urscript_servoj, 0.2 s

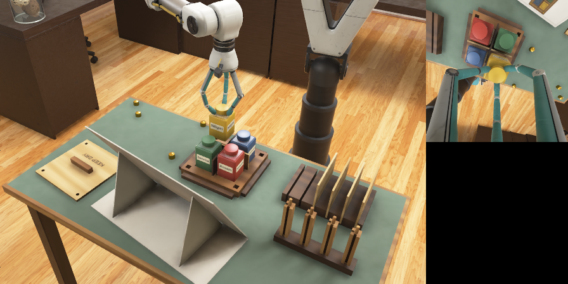R joints 70 73 -76 132 -99 90 -14, 320 -246 984, 0 0 -100, -30 -95 0, 36, tips 0 -24 198, 22 12 199, -21 12 198. Torso joints 438. Base. Camera 1285 149 1691, -71 -32 -62, -41 91 0
servoj([1.2207, 1.2704, -1.3324, 2.2999, -1.7253, 1.5662, -0.2488])
rq_move(202)
set_thumb([0.000, -0.024, 0.198])
set_index([0.022, 0.012, 0.199])
set_middle([-0.021, 0.012, 0.198])
set_torso([0.438])
set_base([0.000, 0.000, 0.0000])

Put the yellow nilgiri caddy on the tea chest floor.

servoj([1.1485, 1.2593, -1.3730, 2.2770, -1.8180, 1.4988, -0.2400])
rq_move(223)
set_thumb([0.000, -0.011, 0.195])
set_index([0.003, 0.001, 0.193])
set_middle([-0.004, 0.003, 0.193])
set_base([0.000, 0.000, -0.0001])
